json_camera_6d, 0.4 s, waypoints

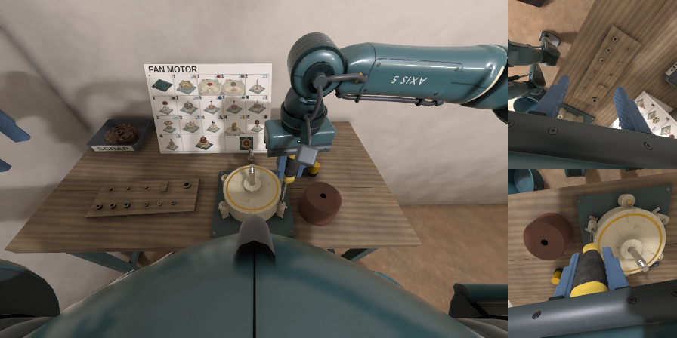R 77 5 386, 1 64 76, -99 10 -8, 29. L -389 -32 281, 0 63 77, -33 -73 60, 62. Base. Head 0 50. Camera 493, 0 -64 -77
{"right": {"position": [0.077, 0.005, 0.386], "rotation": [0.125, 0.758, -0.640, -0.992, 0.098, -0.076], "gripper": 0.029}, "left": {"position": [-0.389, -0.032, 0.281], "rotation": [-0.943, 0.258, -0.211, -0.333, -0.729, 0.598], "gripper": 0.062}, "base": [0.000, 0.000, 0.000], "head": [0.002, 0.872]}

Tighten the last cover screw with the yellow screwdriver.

{"right": {"position": [0.075, 0.006, 0.385], "rotation": [0.882, 0.355, -0.309, -0.471, 0.677, -0.565], "gripper": 0.000}, "left": {"position": [-0.389, -0.032, 0.281], "rotation": [-0.943, 0.258, -0.211, -0.333, -0.729, 0.598], "gripper": 0.062}, "base": [0.000, 0.000, 0.000], "head": [0.002, 0.872]}
